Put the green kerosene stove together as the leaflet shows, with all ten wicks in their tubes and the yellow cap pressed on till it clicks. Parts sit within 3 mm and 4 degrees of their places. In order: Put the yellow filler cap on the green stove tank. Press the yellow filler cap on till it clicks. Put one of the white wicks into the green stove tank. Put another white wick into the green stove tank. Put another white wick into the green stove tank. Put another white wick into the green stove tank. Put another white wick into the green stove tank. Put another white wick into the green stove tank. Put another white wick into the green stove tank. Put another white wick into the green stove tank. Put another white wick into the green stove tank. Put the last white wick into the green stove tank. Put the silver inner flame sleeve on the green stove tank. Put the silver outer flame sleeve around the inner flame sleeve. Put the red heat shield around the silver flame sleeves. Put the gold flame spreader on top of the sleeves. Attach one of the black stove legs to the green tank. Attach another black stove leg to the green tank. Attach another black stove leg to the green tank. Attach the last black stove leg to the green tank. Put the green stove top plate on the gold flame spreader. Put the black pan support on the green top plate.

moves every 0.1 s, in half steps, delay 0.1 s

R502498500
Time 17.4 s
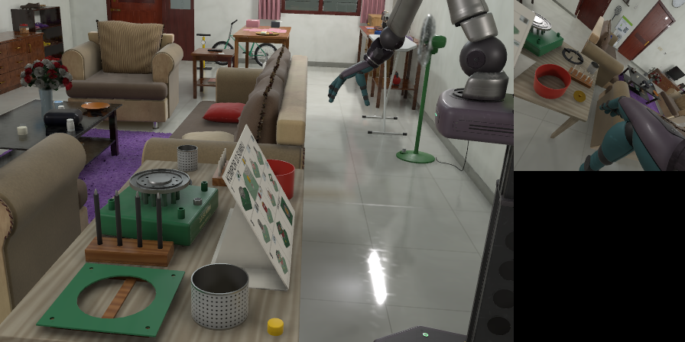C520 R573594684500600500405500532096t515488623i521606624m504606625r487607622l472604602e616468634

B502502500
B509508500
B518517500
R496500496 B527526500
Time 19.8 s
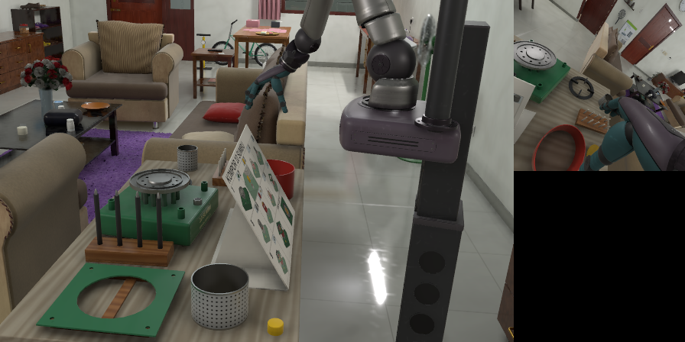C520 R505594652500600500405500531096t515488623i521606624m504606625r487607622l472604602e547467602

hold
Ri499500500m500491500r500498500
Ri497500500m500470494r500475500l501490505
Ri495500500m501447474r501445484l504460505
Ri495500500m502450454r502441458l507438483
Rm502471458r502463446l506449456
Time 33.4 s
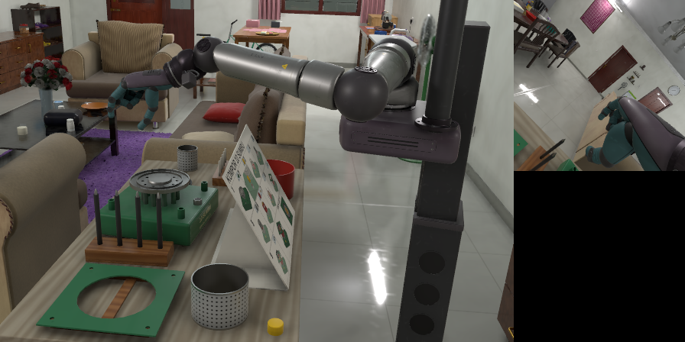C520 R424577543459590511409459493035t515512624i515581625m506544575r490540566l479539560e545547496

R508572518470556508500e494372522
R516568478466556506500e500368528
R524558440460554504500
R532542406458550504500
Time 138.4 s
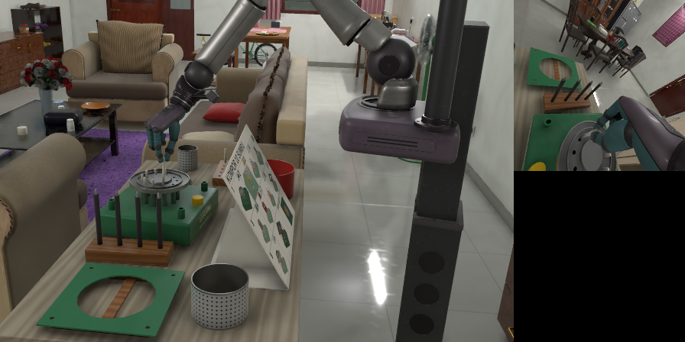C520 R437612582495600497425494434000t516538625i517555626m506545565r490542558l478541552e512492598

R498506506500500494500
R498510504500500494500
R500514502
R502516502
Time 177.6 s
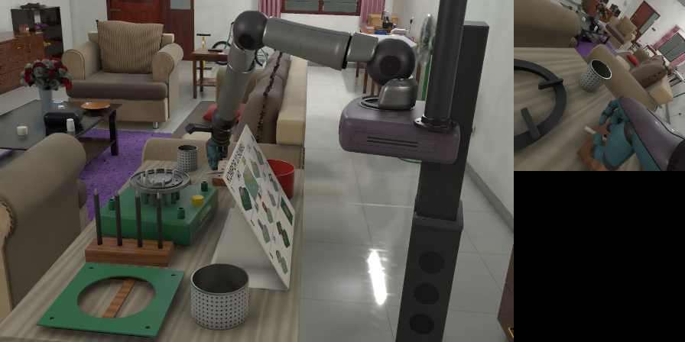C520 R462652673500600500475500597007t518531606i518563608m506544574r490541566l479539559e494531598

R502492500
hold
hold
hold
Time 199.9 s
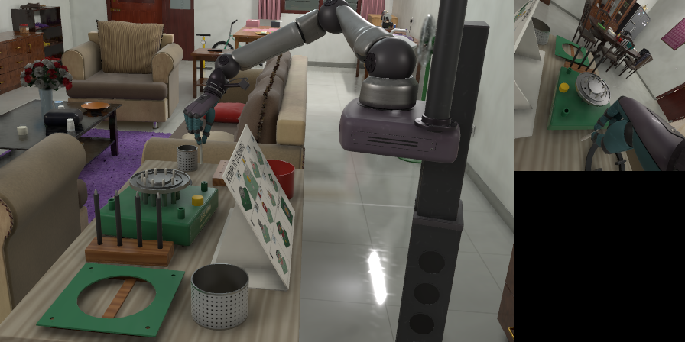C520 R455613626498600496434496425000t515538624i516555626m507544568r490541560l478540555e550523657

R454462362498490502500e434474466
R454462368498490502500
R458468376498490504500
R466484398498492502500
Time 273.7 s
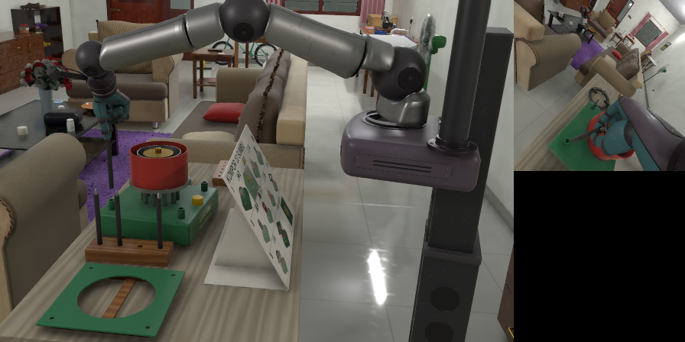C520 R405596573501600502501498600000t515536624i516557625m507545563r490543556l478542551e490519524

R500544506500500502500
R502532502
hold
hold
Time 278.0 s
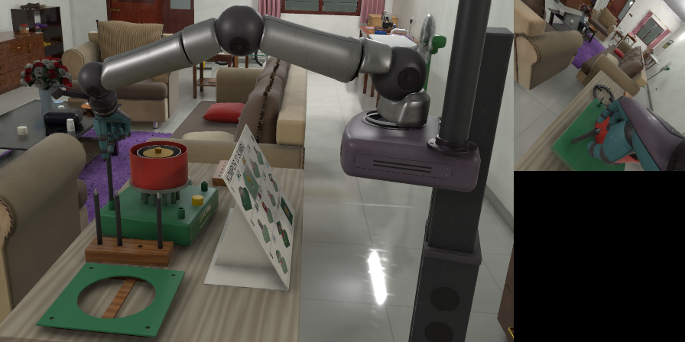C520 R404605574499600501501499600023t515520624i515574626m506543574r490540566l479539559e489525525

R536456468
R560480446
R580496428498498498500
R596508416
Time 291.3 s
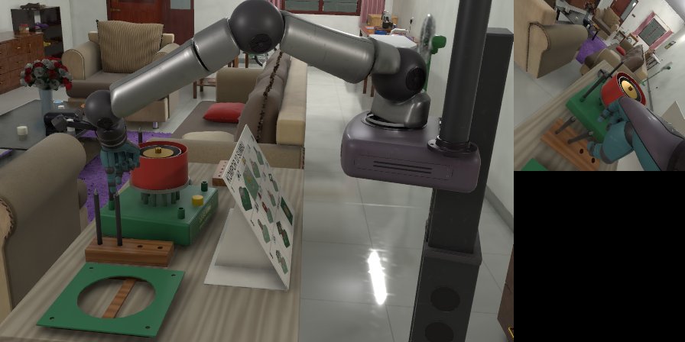C520 R416616543500600501498499600024t515520625i515573626m506543574r490540566l479539559e496521503

R504524502
R504538502t500506500i500494500
R504544502t500505500i500494500
R502546502t500505500i500494500
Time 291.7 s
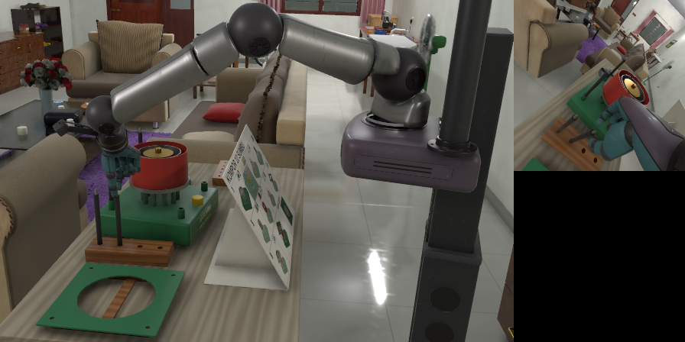C520 R416620543500600500498500600013t515527625i515567626m506543574r490540566l479539559e495523503

R502542502500498500500t500505500i501494500
R502528502t500505500i501494500
Rt500505500i501494500
Rt500505500i500494500
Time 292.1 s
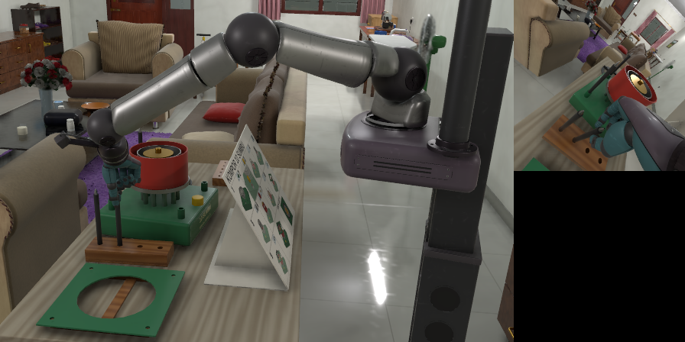C520 R416626543500600500498500600004t515532625i516560626m506543574r490540566l479539559e494526503

R504500500t499505500i500494500
Rt500503499i500496499
Rt501508497i502491496m500500498r500500498l500500499
Rt502513495i503487494m500500497r500500497l501500497
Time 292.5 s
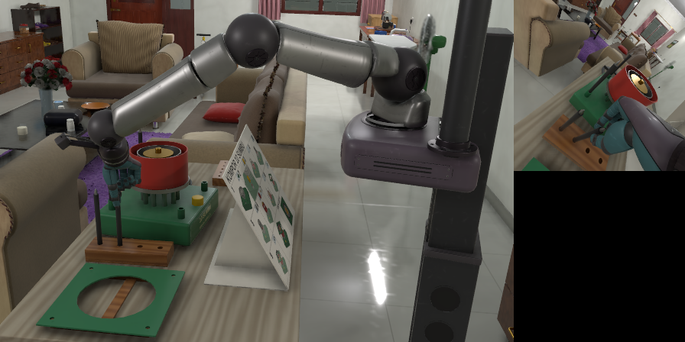C520 R416626543500600500497500600001t515534625i516557626m506543574r490540566l479539559e494527503

Ri502488495m500500497
Rt501513496i501487496m500500497r500500497l501501497
Rm500500497r500500497
Ri502487495m500500497l500500498
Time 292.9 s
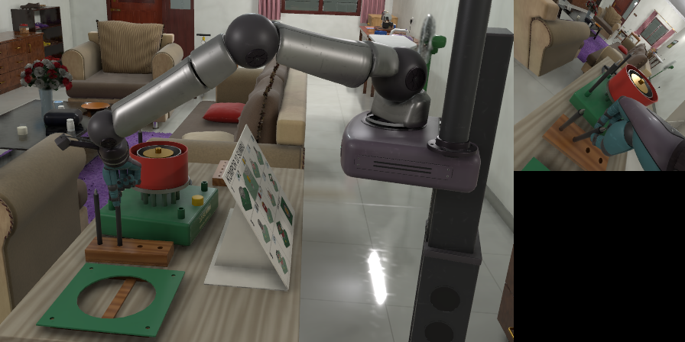C520 R416626543500600500497500600000t515535624i516557626m506544569r490540562l479540555e494527503

Rm500500497r500500497l500500498
R502496502
R502482502m500500497r500501497l500501498
R502466502
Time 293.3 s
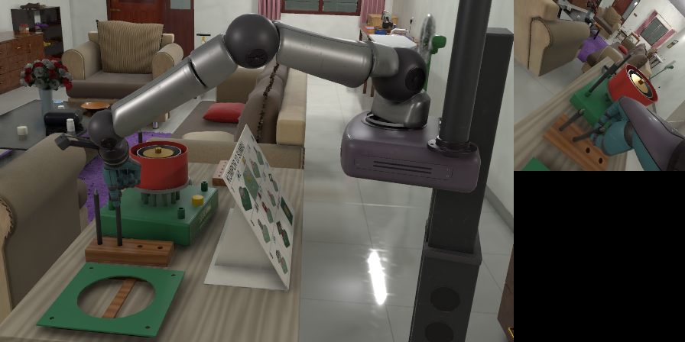C520 R416626543500600500497500600000t515535624i516556625m507544566r490541559l479540553e494527503

R502446502m500500497l500501498
R506430502m500501498r499501498
R522412512
R540402522500502500500
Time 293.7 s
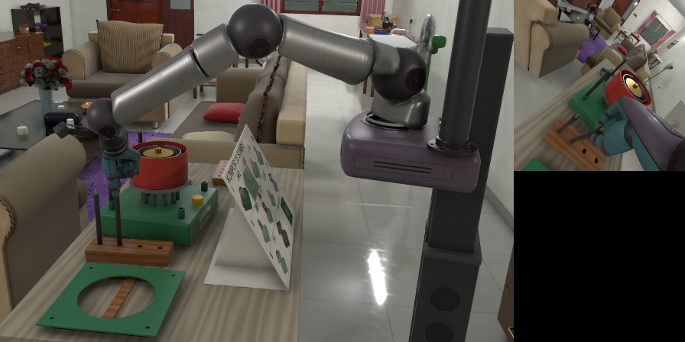C520 R416618543500600500497500600001t515535624i516556625m507544564r490542557l478541551e496523503

R566402538
R590412550502504500500
R608428560
R618440564504504500500e560406502
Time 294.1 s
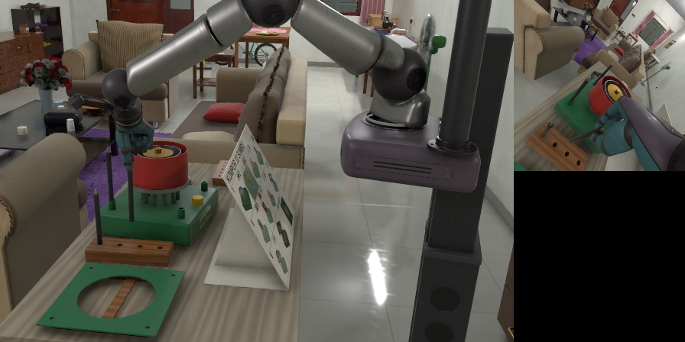C520 R428603550499600500499500600001t515535624i516556625m507545563r490542556l478541551e504504502

R618448566e558414506
R614456564
R598466554502502498500
R578478542
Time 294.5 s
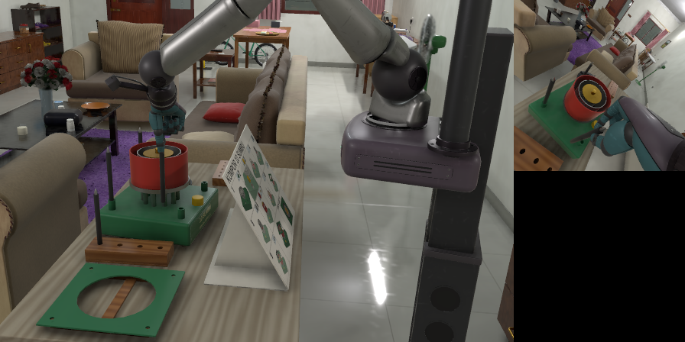C520 R443596559499600502500498600001t515535624i516556625m507545563r490542556l478541551e511494503

R552504528
R530528516500502500500
R516542508
R508544504
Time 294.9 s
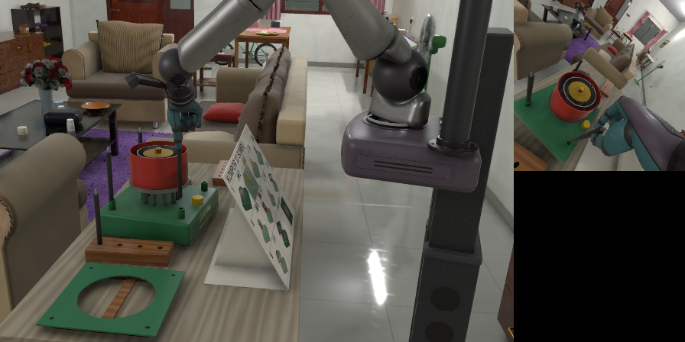C520 R451597564500600502501498600001t515535624i516556625m507545563r490542556l478541551e515489503

R504530502
R504518502
hold
hold
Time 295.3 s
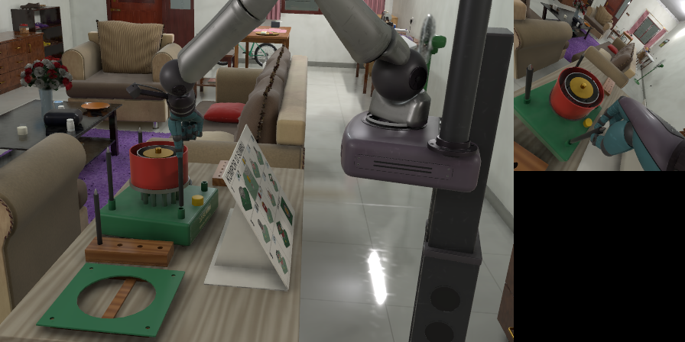C520 R451602564500600502501498600001t515535624i516556625m507545563r490542556l478541551e513493502

hold
hold
hold
R502504498
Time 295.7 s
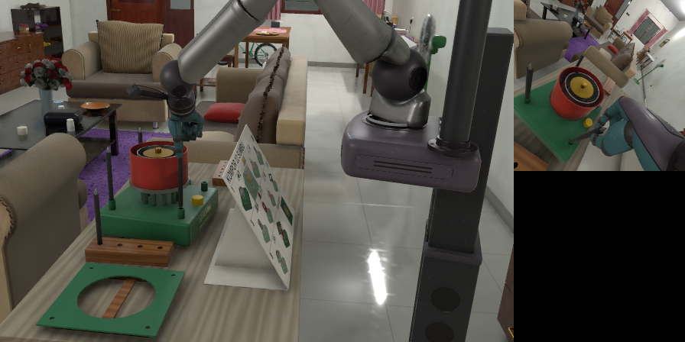C520 R451602564500600502501498600001t515535624i516556625m507545563r490542556l478541551e512493502

R502508496
R502514496
R502514498
R504512500
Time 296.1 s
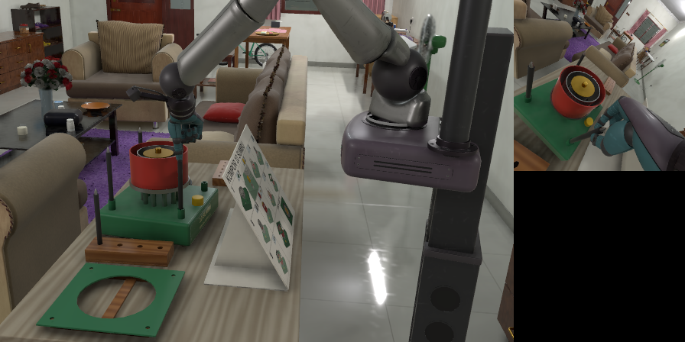C520 R451604563500600502501498600001t515535624i516556625m507545563r490542556l478541551e512494502

hold
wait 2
R502498502
hold
hold
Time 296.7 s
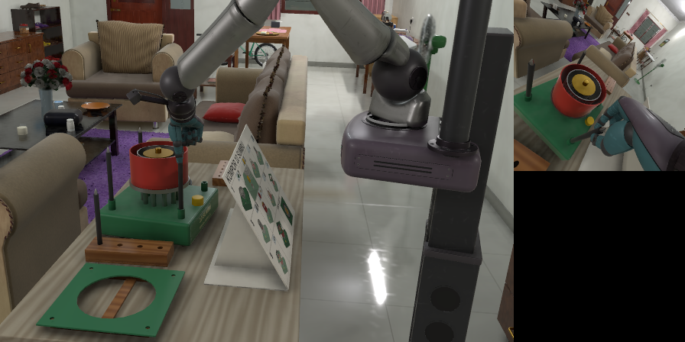C520 R451605563500600502501498600001t515535624i516556625m507545563r490542556l478541551e511495502

R502508504498500500500
R502518506496500500500
R502526508
R502528506
R502520504
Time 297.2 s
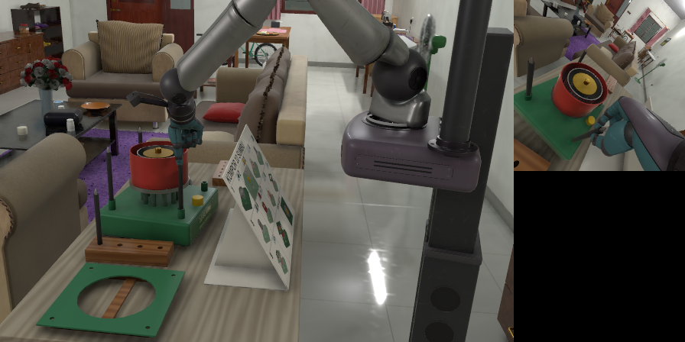C520 R451608564500600501501499600001t515535624i516556625m507545563r490542556l478541551e509496503

hold
hold
hold
hold
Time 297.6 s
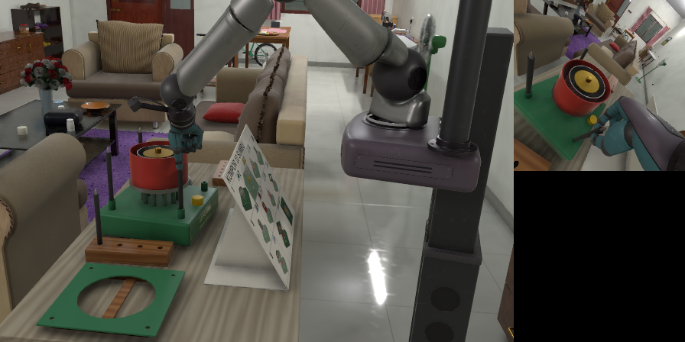C520 R451610564500600500501500600001t515535624i516556625m507545563r490542556l478541551e509497503

R502500500t501507498i501494498r500501500
Rt500499500i500499500r500500499
Rt500498500i500502500r500499500
Rt500496500i500504500r500499500
Rt500490500i499511500m500500502r500499502l500499502
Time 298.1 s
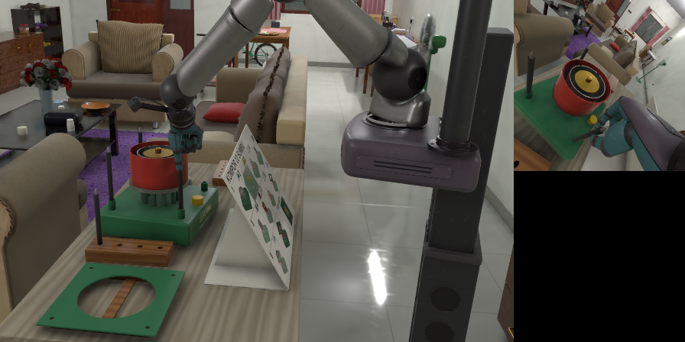C520 R451610564500600500501500600004t515532624i516559626m507545563r490541556l478541551e509497503

Rt500486500i499516500m500499505r500499504l501497503
Rt500490500i499512500m500499504r500499507l500498505
Rm500498505l500499503
Rm500500506l500500502
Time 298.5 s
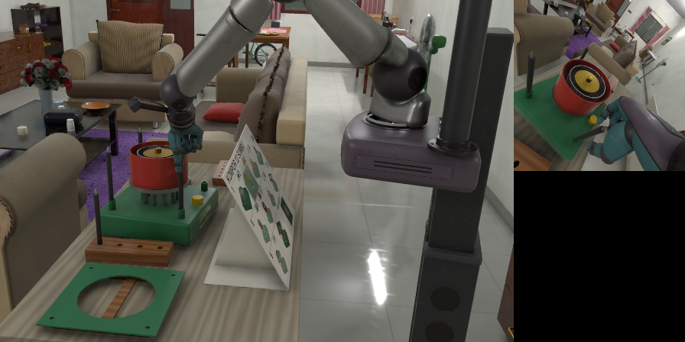C520 R451610564500600500501500600023t515520624i515573626m507544568r490540562l478539555e508497503

Rr500500502l501500502
Rm500501504r500500502
Rt500501500r500500502l501500502
Rl500500502
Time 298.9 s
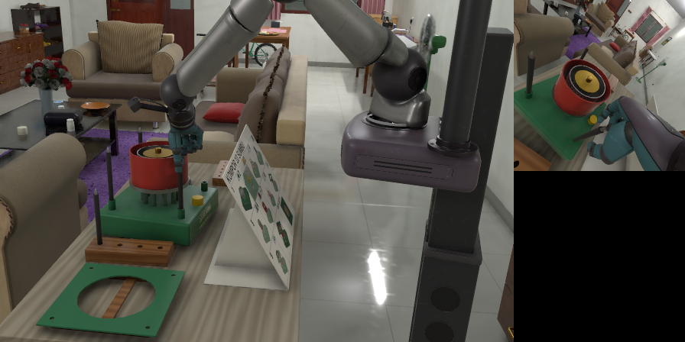C520 R451610564500600500501500600024t515520624i515574626m507544574r490540565l479539558e508497503

hold
R502488502
R502470502
R502450502
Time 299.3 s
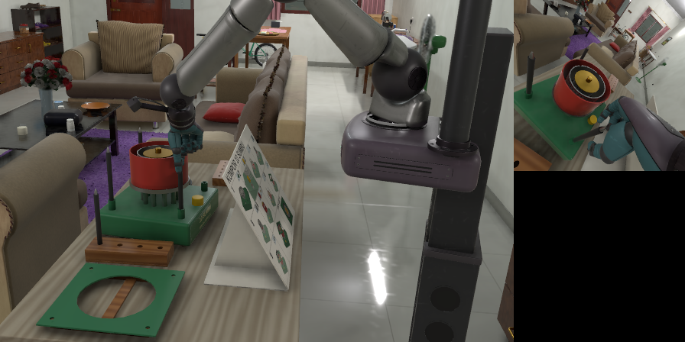C520 R451609564500600500501500600023t515521624i515574626m507544574r490540566l478539559e509497503

R500432500
R484438494
R460460484
R428490472500498500500
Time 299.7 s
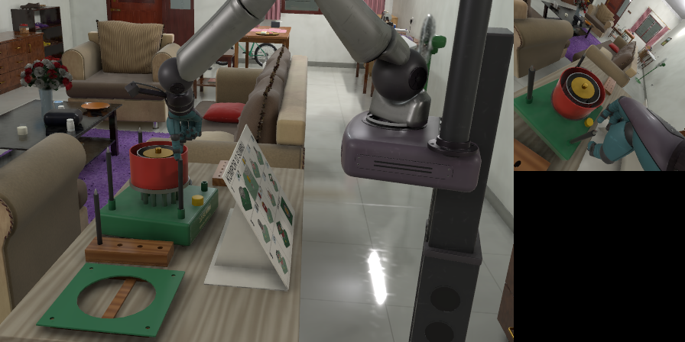C520 R450601563500600500501500600023t515521624i515574626m507544574r490540566l478539559e512492503

R398516460
R378530450
R368538446500498500500
R364540444500496500500
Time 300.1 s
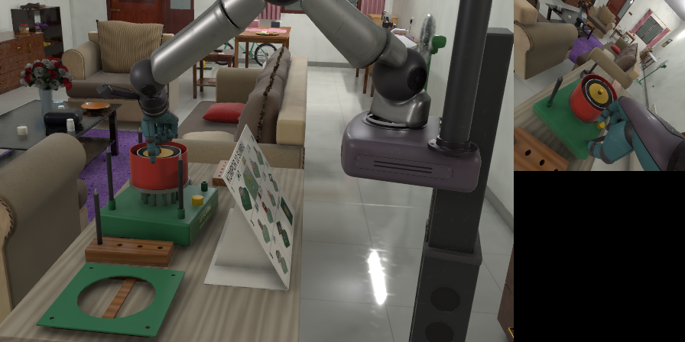C520 R431603556500600501500499600023t515521624i515574626m507544574r490540566l478539559e504503504

R364542444
R372540448498496502500
R388536454
R416534464
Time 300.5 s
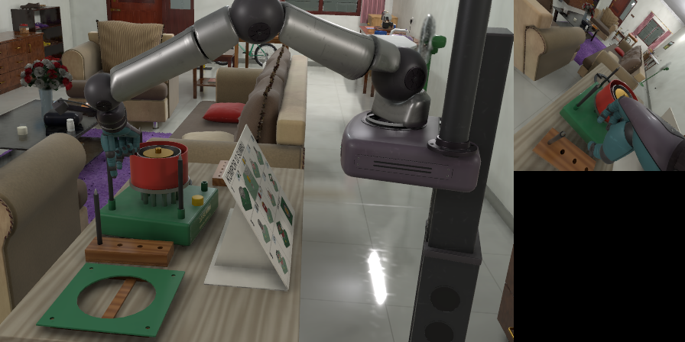C520 R413609548501600501499499600023t515521624i515574626m507544574r490540566l478539559e496516507

R448536476
R474534488
hold
hold
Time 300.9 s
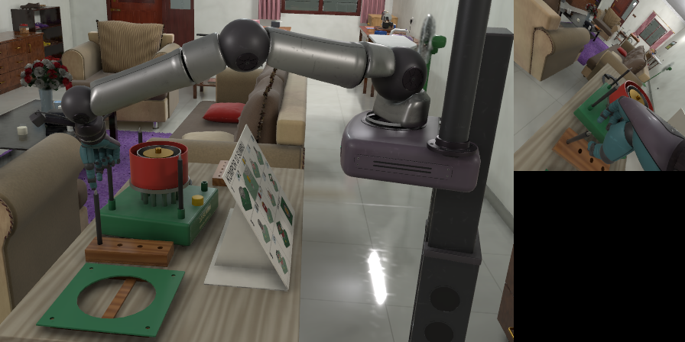C520 R404615544500600500498500600023t515521624i515574626m507544574r490540566l478539559e490531511

hold
hold
hold
R500512502500498500500t500505500i500494500
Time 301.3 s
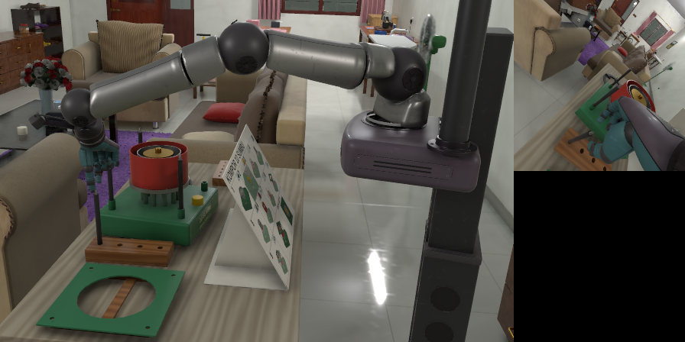C520 R404616544500600500498500600023t515521624i515574626m507544574r490540566l478539559e490531511

R500526502
R500540502t500505500i500493500
R502546502t500504500i500493500
R502546500t500504500i500493500
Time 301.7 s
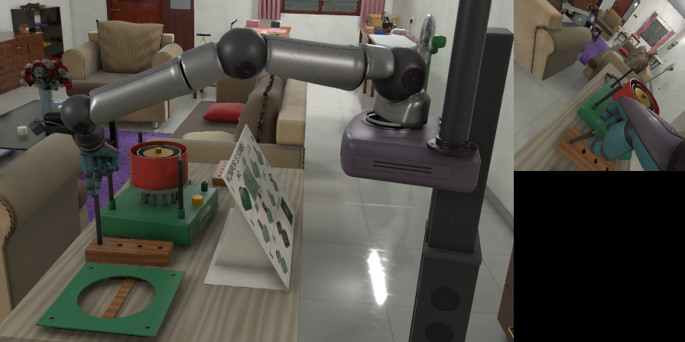C520 R403621544500600500497500600014t515526624i515566626m507544574r490540566l478539559e489535512

R502540500t500504500i501493500
R504528502t500505500i501493500
Rt500505500i501493500
R504506502t500505500i501493500
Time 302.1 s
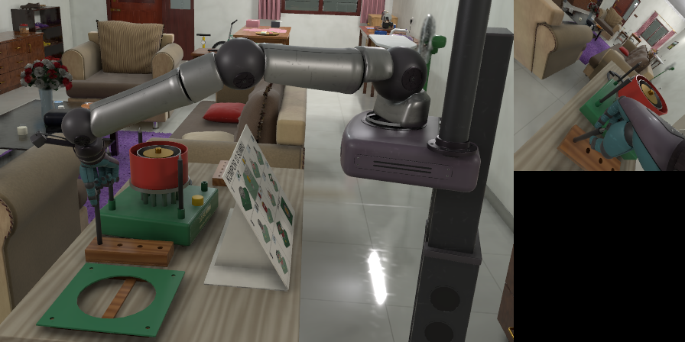C520 R403626544500600500497500600005t515531625i516558626m507544574r490540566l478539559e489539513

Rt500505500i501493499
Rt500503499i501495498
Rt500508497i501491496m500500498r500501499l501500499
Rt501509497m500500497r500500497l501501497
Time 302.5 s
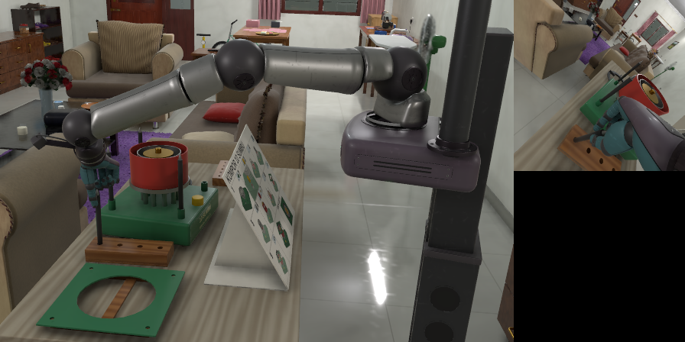C520 R403626544500600500497500600001t515533625i517553626m507544574r490540566l478539559e489540513

Rt501509497m500500497
Rt500504499i500498500m500500497r500500497l501500497
Rt500505499i501497499m500500497r500500497l500500498
Rt500506498i501495498m500500497r500500497l500500498
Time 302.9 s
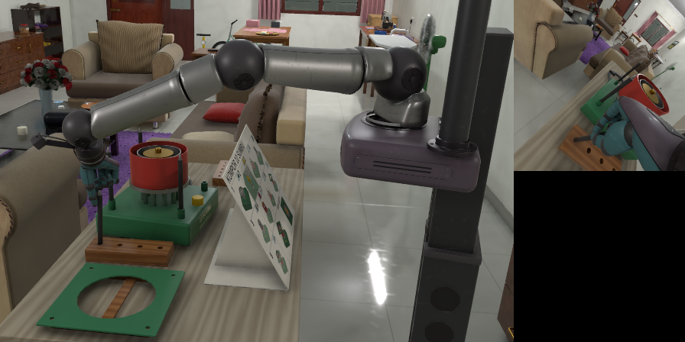C520 R403627544500600500497500600000t516537624i517549624m507544570r490540562l479539555e489540513

Rt500507498i501494498m500500497r500500497l500500498
R504494500t500509497i501493497m500500497r500501497l500501498
R504482500m500500497l500501498
R504464500t500507498i501494498m500500497r500501498l500501498
